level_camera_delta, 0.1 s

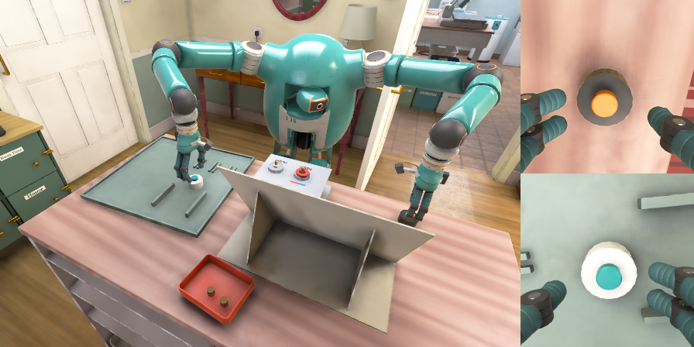R -208 544 735, -1 100 1, -41 0 -91, 62, tips 0 -40 145, 12 39 147, -12 39 147. L 443 552 584, -1 100 0, 42 0 91, 62, tips 0 40 146, 12 -39 147, -12 -39 147. Base. Camera 1460, 1 60 80, 100 -1 0

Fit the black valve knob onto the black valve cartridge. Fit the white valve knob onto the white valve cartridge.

R500517500t500501501i500499499m500500501 L500517500500500500501t500500500i500500500m500500500 B500500500
